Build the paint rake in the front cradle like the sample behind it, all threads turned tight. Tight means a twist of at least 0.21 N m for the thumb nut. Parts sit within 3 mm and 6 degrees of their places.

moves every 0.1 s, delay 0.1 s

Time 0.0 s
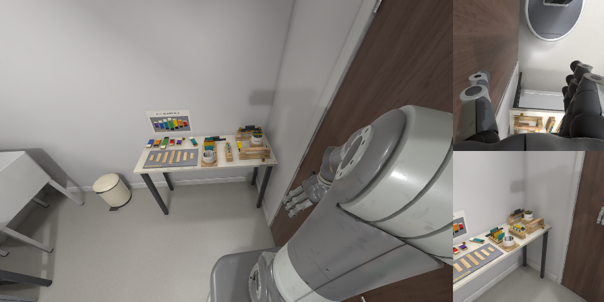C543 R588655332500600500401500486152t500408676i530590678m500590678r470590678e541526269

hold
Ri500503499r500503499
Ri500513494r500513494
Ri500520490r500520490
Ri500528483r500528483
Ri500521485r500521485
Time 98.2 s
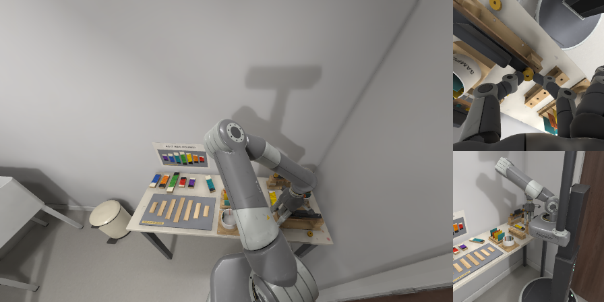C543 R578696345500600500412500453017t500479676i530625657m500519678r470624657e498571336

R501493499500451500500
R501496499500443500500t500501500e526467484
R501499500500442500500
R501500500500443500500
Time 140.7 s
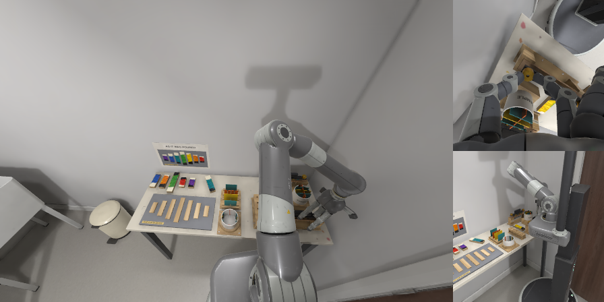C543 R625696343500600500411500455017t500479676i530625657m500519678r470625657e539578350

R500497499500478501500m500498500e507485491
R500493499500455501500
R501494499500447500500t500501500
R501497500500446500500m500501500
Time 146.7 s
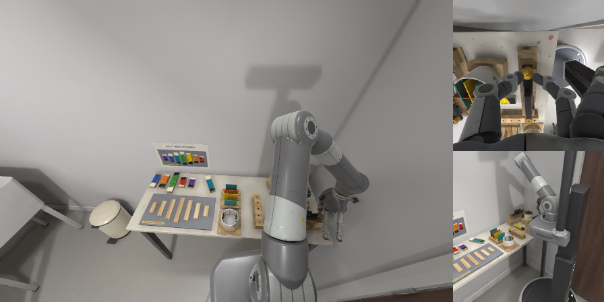C543 R625694343500600500498500400016t500479676i530625657m500518678r470625657e548563339

R501507500500454500500
R500506500500493500500
R499504499500534500500
R498504499500552500500
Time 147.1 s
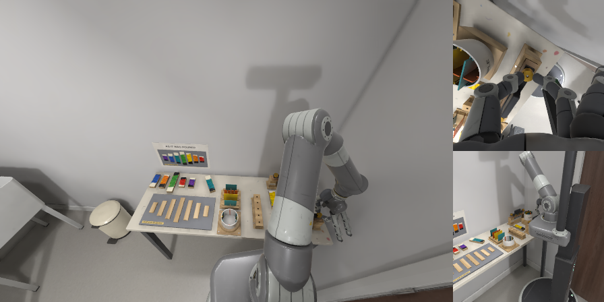C543 R625696343500600500532500405016t500479676i530625657m500519678r470625657e553559335

R499503500500556500500
R500503500500556500500
R500503500499556500500t500499500
R500501500499556500500m500499500
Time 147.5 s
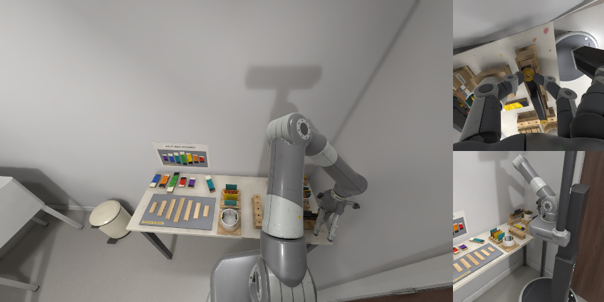C543 R625696343500600501452501412016t500480676i530625657m500519678r470625657e546567343

R500500500500548500500
R500496499500509500500
R500493499500468500500m500498500
R501494499500450500500m500499500
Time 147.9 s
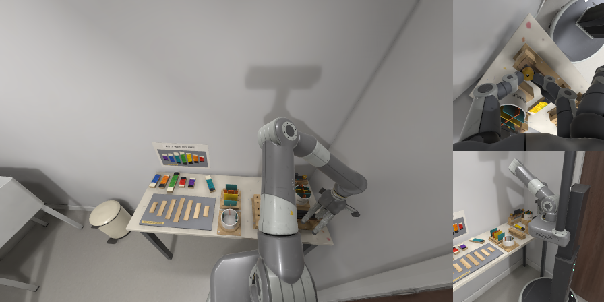C543 R625695342500600500425500434017t500479676i530625657m500519678r470625657e541574347

R501498499500446500500
R501500500500446500500
R501500500500446500500
R501503500500446500500
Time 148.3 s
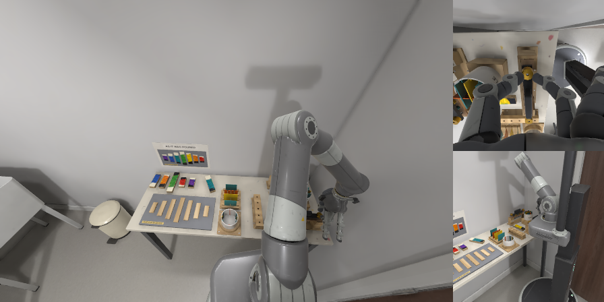C543 R625694342500600500498500400016t500479676i530625657m500518678r470625657e548563339

R500507501500454500500
R500507501500493500500
R499504500500534500500
R498503500500552500500
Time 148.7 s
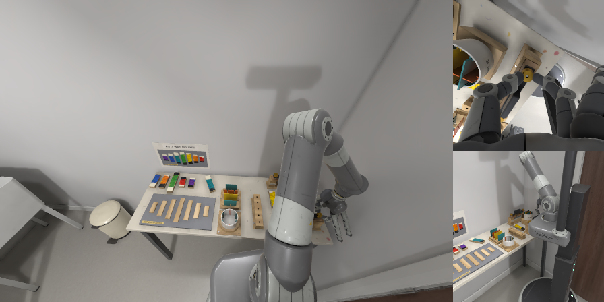C543 R625696343500600500532500405016t500479675i530625657m500518678r470625657e554559335

R499503500499556500500t500500501
R500503500499556500500
R499503500500556500500e484523518
R499501500500556500500
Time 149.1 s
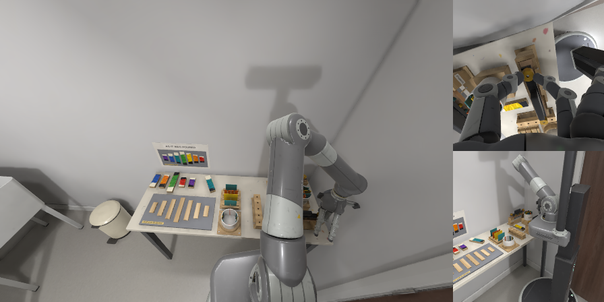C543 R625696343500600500452500412017t500479676i530625657m500519678r470625657e546568343

R500499500500548500500
R500496500500509500500t500501500
R500494499500468500500
R501494498500450500500
